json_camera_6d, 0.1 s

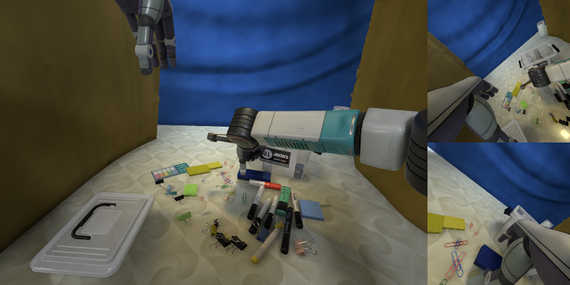R 104 68 648, 6 83 55, 33 -54 78, 37, tips 15 9 122, 16 86 123, 6 36 87, -9 31 79, -18 32 71. L -87 -128 323, 0 92 40, -8 40 -92, 93, tips 15 10 122, 21 -103 119, 4 -105 123, -13 -106 119, -28 -102 98. Camera 375, 0 -92 -40
{"right": {"position": [0.104, 0.068, 0.648], "rotation": [-0.942, -0.131, 0.308, 0.329, -0.538, 0.777], "gripper": 0.037, "thumb": [0.015, 0.009, 0.122], "index": [0.016, 0.086, 0.123], "middle": [0.006, 0.036, 0.087], "ring": [-0.009, 0.031, 0.079], "little": [-0.018, 0.032, 0.071]}, "left": {"position": [-0.087, -0.128, 0.323], "rotation": [0.997, 0.031, -0.071, -0.077, 0.395, -0.915], "gripper": 0.093, "thumb": [0.015, 0.010, 0.122], "index": [0.021, -0.103, 0.119], "middle": [0.004, -0.105, 0.123], "ring": [-0.013, -0.106, 0.119], "little": [-0.028, -0.102, 0.098]}}

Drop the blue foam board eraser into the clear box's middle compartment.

{"right": {"position": [0.105, 0.073, 0.656], "rotation": [-0.942, -0.134, 0.309, 0.331, -0.541, 0.773], "gripper": 0.037, "thumb": [0.015, 0.009, 0.122], "index": [0.015, 0.086, 0.123], "middle": [0.007, 0.036, 0.087], "ring": [-0.009, 0.031, 0.078], "little": [-0.018, 0.033, 0.071]}, "left": {"position": [-0.086, -0.128, 0.323], "rotation": [0.997, 0.031, -0.071, -0.077, 0.396, -0.915], "gripper": 0.093, "thumb": [0.015, 0.010, 0.122], "index": [0.021, -0.103, 0.119], "middle": [0.004, -0.105, 0.123], "ring": [-0.013, -0.106, 0.119], "little": [-0.028, -0.102, 0.098]}}
